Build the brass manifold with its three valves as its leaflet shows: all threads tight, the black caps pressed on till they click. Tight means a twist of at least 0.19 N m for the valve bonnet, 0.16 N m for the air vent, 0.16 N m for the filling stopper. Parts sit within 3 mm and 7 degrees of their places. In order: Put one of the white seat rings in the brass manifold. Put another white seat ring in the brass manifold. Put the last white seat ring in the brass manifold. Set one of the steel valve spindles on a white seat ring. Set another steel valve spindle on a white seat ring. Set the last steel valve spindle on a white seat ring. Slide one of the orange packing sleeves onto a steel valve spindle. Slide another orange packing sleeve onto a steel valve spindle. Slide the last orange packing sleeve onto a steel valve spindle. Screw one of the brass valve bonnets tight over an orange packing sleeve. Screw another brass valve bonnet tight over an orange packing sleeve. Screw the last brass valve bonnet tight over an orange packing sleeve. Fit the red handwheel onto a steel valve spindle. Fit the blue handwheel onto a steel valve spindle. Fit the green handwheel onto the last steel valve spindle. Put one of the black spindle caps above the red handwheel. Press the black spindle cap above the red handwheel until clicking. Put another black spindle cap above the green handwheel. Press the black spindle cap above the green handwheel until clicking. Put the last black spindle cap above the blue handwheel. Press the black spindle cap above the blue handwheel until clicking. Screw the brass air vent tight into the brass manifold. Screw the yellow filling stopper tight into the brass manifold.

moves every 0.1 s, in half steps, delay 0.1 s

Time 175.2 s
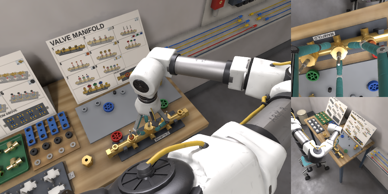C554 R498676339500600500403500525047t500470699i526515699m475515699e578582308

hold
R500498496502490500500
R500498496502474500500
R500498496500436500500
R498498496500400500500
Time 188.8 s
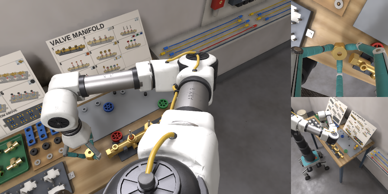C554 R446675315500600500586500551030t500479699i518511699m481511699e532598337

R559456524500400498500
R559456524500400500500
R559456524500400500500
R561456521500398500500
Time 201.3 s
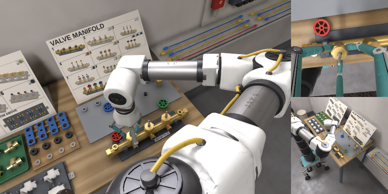C554 R482676330500600500597500477030t500479698i519510699m481512699e567584320

R498496496502646500500
R497496494502646500500
R498496496500648500500e503502494
R498496496500648500500i472488490
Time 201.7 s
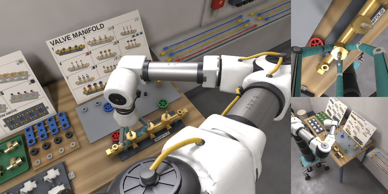C554 R482676330500600500551500414030t500479698i519510699m481511699e568586319

R498496496500648500500
R498496496500646500500
R498496496500646500500
R498496496500646500500
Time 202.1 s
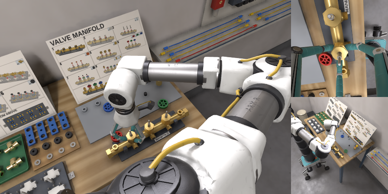C554 R482676330500600500473500404030t500478698i518511699m481511699e568587318

R498496496500646500500
R498496496502646500500e503502494
R498496496502640500500t500513496i480491493m519489493
R498494498500604500500t500504499i493497498m507496498
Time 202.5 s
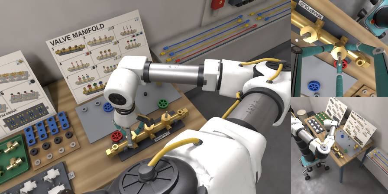C554 R482676330500600500412500453030t500478698i518511699m481511699e568589317

R498494498500564500500t500499500i501500500m500501500
Rt500499500i501501500m499501500
Rt500499500i501501500m499501500
Rt500498500i501502500m498500500
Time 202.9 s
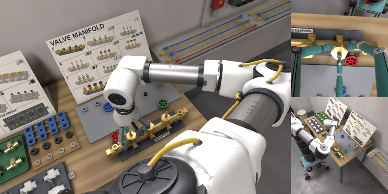C554 R482676330500600500400500497034t500476698i520511699m479512699e568589317

Rt500496500i505503500m496502500
Rt500495500i505503500
Rt500497501m497502500
R500500496500494500500
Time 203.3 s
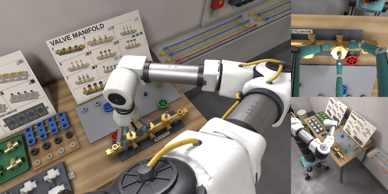C554 R482675330500600500400500498043t500472699i524514699m476514699e568589317

R500500496500484500500
R500500496500456500500
R498500498500420500500t500499500
R498498498500390500500
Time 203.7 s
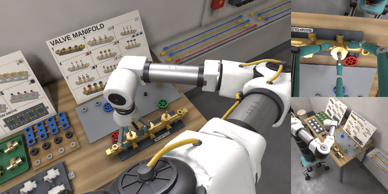C554 R482676330500600500401500490046t500471699i525515699m474515699e568589317

R498498498500372500500
R498498496500364500500
R500498496500360500500e504484502
R500498496502360500500
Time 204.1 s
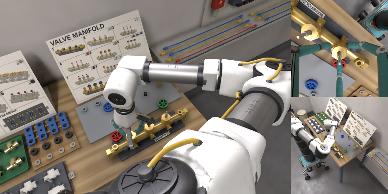C554 R482676330500600500427500432047t500470699i525515699m474515699e568589318

R500498498502360500500
R498498496500360500500
R498498498500360500500
R498498498500360500500
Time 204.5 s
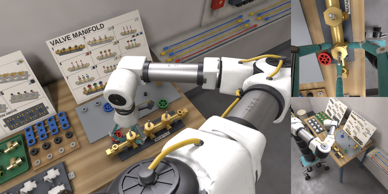C554 R482676330500600500495500400047t500470700i525515699m474515699e568587318

R498498498500360500500e504484502
R500498496500362500500
R498496496500362500500
R500498496500360500500
